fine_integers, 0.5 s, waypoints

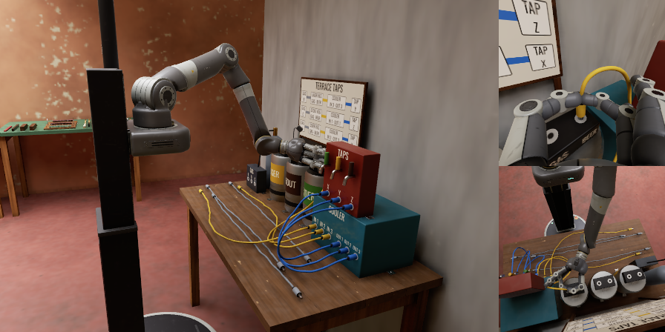R 754 -69 331, 79 -61 -10, -61 -79 -3, 0, tips 0 -12 157, 30 94 177, 0 6 159, -30 94 177. Base. Camera -150 -1258 696, 40 87 -28, 91 -41 2
75388,-6861,33141,19446,-6941,17796,0,0,-1151,15696,3034,9441,17670,0,621,15933,-3034,9391,17679,0,0,0

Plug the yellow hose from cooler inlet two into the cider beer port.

75301,-6862,30908,19544,-6903,17668,0,0,478,14650,3034,9456,17639,0,-1992,13955,-3034,9380,17688,38,0,5
